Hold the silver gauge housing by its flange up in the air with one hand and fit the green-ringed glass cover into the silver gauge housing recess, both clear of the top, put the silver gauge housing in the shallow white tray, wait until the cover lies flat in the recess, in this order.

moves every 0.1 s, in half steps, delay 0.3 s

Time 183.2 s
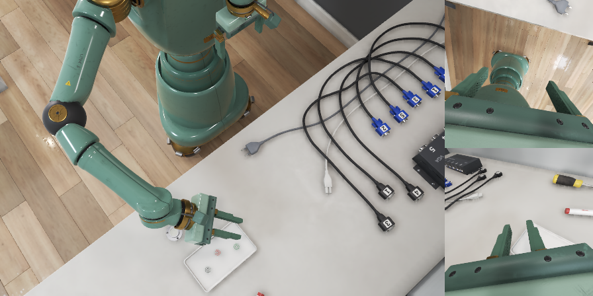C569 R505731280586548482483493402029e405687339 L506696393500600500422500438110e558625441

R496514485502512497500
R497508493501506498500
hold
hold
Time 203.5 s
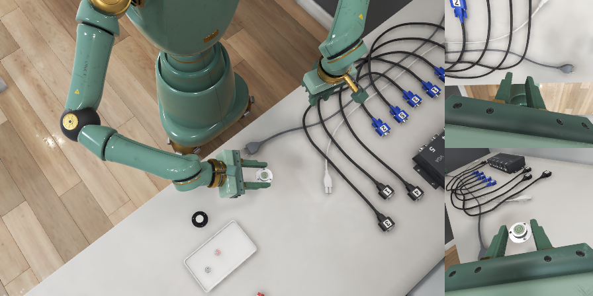C569 R521730314589545506507501400043e407702343 L555712361500600500409500459025e569654432

R459516408500534500500
R460524411500530500500
R462532418500524500500
R470534438500514500500
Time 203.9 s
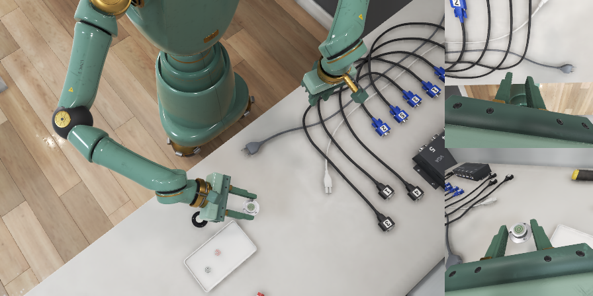C569 R512732293587545483481500402043e404700343 L555712361500600500409500459025e569654432

R481532460
R492528477497502501500
R495526487
R496520495
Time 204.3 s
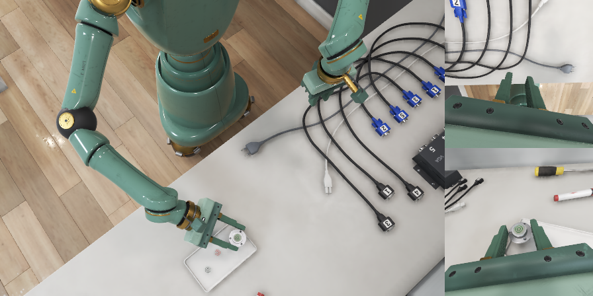C569 R504738276583546469464501407043e406703344 L555712361500600500409500459025e569654432

R498512499
R501506503
R499504502
hold
